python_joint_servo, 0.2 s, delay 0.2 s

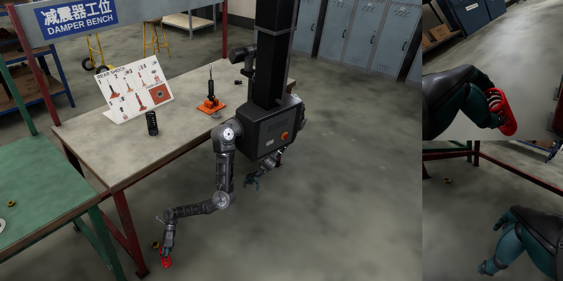R joints 25 42 -112 110 -27 -43 102, 114 -42 278, -25 23 -94, 86 50 -11, 52, tips 15 1 125, 15 92 125, 6 44 74, -10 41 66. L joints -32 14 35 79 -13 -72 132, 34 666 255, 6 24 -97, 88 -47 -6, 46, tips 15 -13 125, 23 -74 126, 6 -74 126, -10 -43 55. Torso joints 22. Base. Camera -925 945 1748, 67 -44 -60, -56 -83 -3
right.servo_j([0.430, 0.733, -1.960, 1.912, -0.468, -0.748, 1.782])
right.gripper.move(0.052)
right.move_thumb(0.015, 0.001, 0.125)
right.move_index(0.015, 0.092, 0.125)
right.move_middle(0.006, 0.044, 0.074)
right.move_ring(-0.010, 0.041, 0.066)
left.servo_j([-0.557, 0.243, 0.619, 1.384, -0.228, -1.262, 2.306])
left.gripper.move(0.046)
left.move_thumb(0.015, -0.013, 0.125)
left.move_index(0.023, -0.074, 0.126)
left.move_middle(0.006, -0.074, 0.126)
left.move_ring(-0.010, -0.043, 0.055)
torso.move(0.022)
base.move(0.000, 0.000, 0.000)

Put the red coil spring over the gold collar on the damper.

right.servo_j([0.428, 0.729, -1.960, 1.908, -0.469, -0.748, 1.783])
right.move_index(0.015, 0.092, 0.126)
left.servo_j([-0.459, 0.281, 0.470, 1.295, -0.319, -1.151, 2.282])
left.gripper.move(0.031)
left.move_thumb(0.018, -0.048, 0.116)
left.move_index(0.021, -0.056, 0.122)
left.move_middle(0.005, -0.057, 0.120)
left.move_ring(-0.010, -0.042, 0.056)
